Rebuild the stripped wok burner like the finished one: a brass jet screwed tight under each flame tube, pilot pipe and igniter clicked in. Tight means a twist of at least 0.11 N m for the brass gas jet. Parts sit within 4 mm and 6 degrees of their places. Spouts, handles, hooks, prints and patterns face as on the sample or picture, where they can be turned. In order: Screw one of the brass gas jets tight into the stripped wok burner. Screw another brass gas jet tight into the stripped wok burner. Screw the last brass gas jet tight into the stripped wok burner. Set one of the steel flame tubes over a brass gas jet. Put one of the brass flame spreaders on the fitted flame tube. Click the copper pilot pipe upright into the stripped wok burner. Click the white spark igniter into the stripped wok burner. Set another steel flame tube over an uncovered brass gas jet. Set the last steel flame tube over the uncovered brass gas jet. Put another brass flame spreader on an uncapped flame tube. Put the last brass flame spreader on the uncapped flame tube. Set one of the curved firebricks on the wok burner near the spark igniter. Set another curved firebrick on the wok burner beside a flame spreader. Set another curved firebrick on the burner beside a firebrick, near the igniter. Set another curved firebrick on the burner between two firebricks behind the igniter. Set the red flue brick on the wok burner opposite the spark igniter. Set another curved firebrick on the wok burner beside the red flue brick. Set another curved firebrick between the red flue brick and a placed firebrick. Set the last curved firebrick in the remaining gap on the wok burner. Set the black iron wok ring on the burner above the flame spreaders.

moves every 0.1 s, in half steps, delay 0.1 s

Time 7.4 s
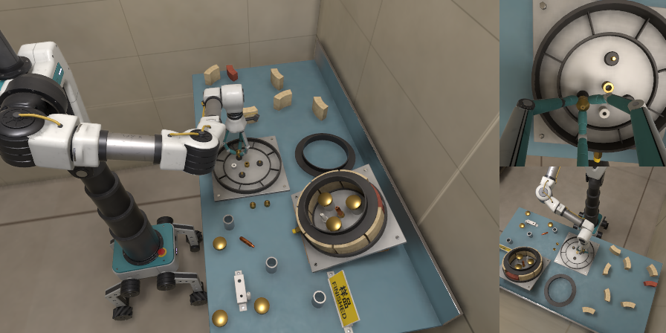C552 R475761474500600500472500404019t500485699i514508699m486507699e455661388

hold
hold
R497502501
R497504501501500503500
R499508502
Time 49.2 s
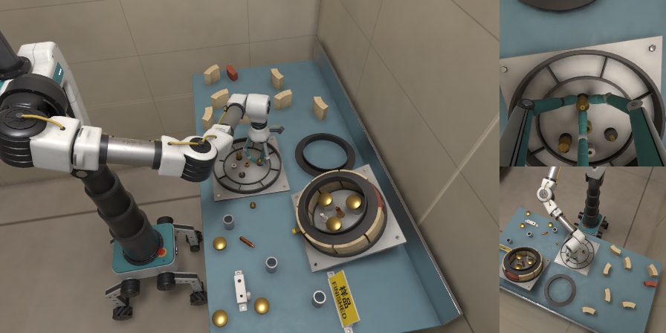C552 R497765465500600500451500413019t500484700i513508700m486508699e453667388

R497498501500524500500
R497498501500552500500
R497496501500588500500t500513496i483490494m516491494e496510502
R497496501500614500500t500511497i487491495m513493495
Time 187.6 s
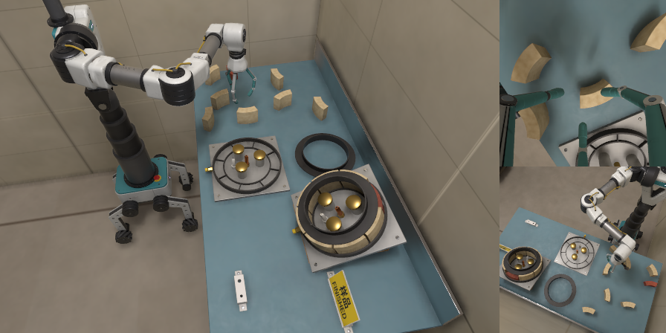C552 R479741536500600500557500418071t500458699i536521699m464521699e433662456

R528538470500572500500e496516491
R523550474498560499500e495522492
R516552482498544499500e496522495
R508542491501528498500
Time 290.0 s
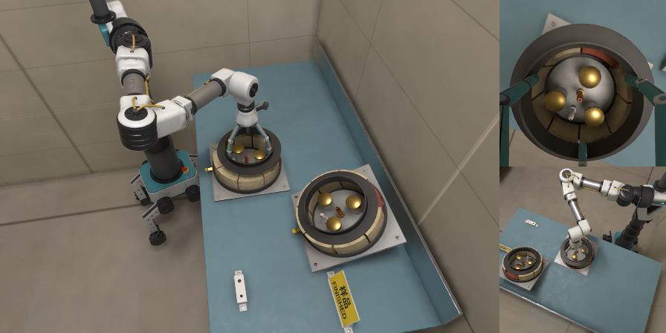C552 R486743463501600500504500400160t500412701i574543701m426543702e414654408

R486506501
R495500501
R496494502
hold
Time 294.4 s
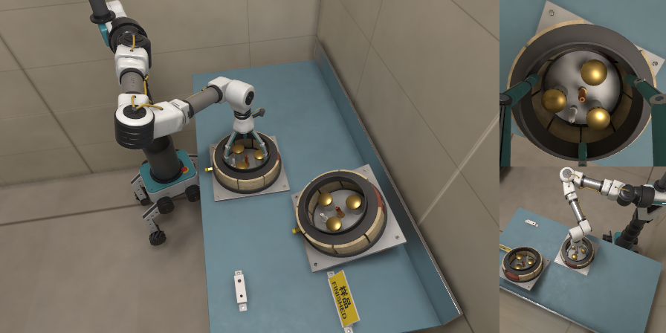C552 R483750463501600500504500400161t500411702i574543703m426543702e413653407

Rt500491497i511507496m489507496
Rt500490496i513508495m487508495
Rt500492496i510506495m491506495
R497502501t500498497i505503496m496503496
R497500501t500499498i503502497m497502497e495506497
Rt500501499i501501498m499501498
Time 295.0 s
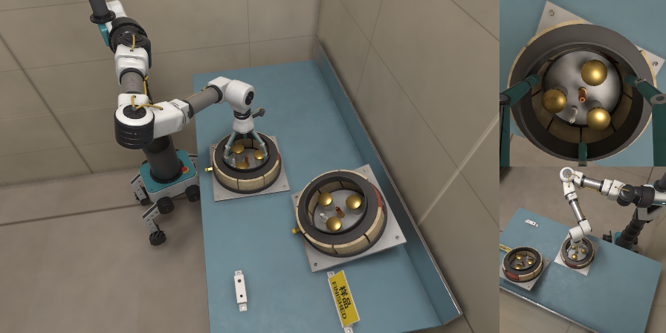C552 R483750463501600500504500400160t500412701i574543702m426543701e413653407

Rt500513503i485492503m515492503
Rt500530504i464479503m536479503
Rt500498499i504502499m496502499
Ri516509496
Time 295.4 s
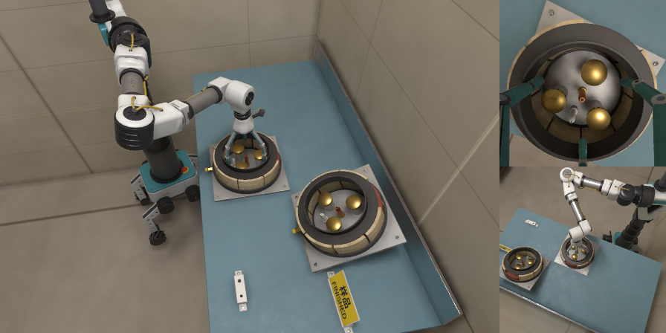C552 R483750463501600500504500400111t500432704i551529704m449530704e413654407

Rt500481496
hold
hold
R497486501
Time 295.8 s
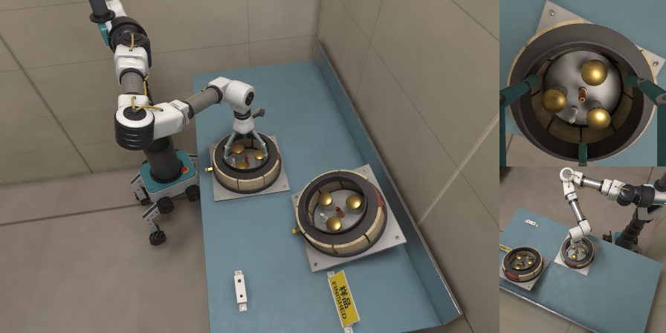C552 R483750463501600500504500400158t500413699i573543700m427542700e413654407

R497474501i502501499
R497460501i503501499m497502498
R497450501i503502499m497502498
R497438501m496502498
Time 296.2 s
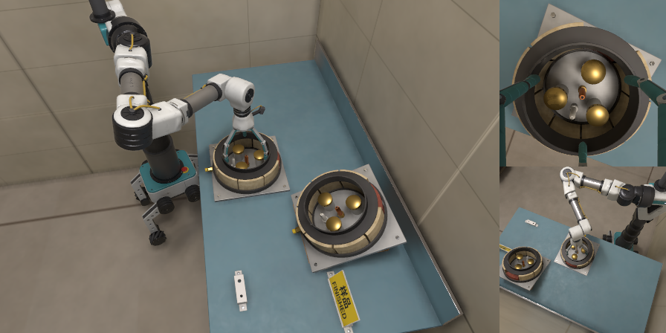C552 R483745463501600500504500400161t500413699i576543699m425543699e411654407

R497422501t500498500i502501500m497502500
R498398499t500492500i506503500m494503500e489508498
R500380488499500502500t500491500i507504501m493504501
R503380460
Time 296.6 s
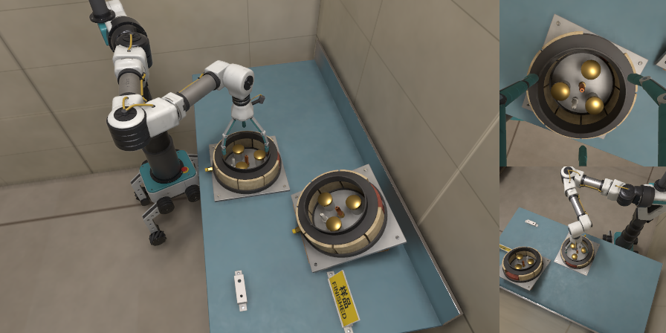C552 R483729462501600500504500400175t500406699i582547699m418547699e409655406

R510392426
R514416396e464500494
R517440379e465502495
R516462378e472504497
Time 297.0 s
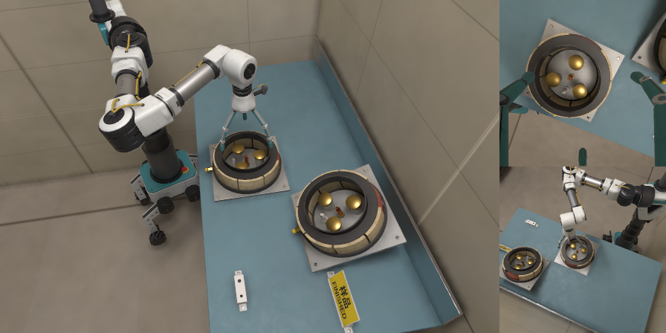C552 R486713446500600501504500400175t500403699i584548700m416549699e404655406

R517474388e476500497
R512482416e487498499
R507488443e496502500
R503492472e500502500
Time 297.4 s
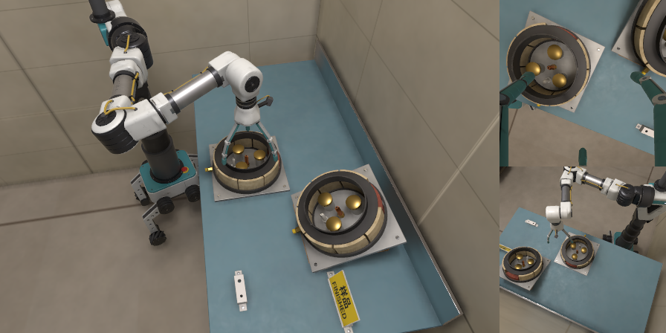C552 R488710431500600501504501400175t500404699i584548700m416549699e401655405

hold
hold
hold
hold
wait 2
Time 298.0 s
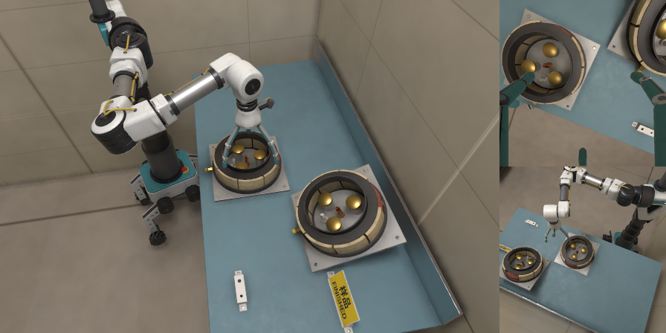C552 R488710428500600500504500400175t500404699i584548700m416549699e401655405

R500498504
hold
hold
hold
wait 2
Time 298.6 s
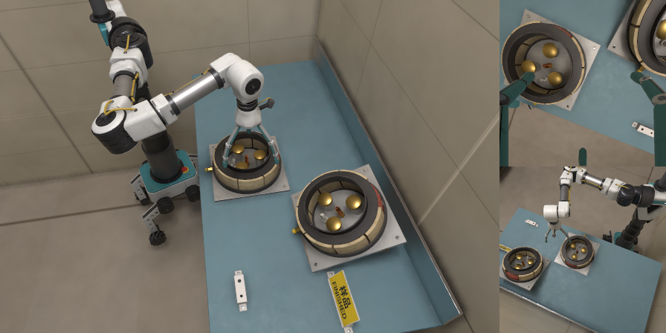C552 R489710429500600500504500400175t500404699i584548700m416549699e401655405

hold
hold
hold
hold
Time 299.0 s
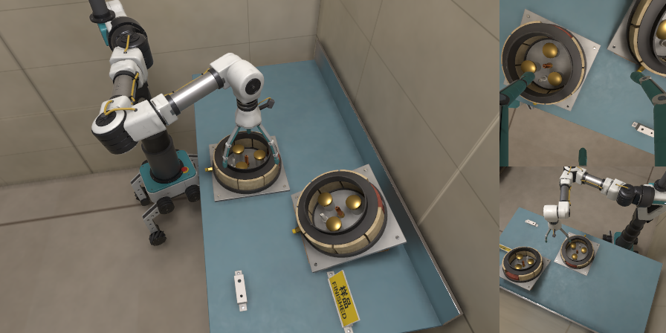C552 R489710429500600500504500400175t500404699i584548700m416549699e401655405

done
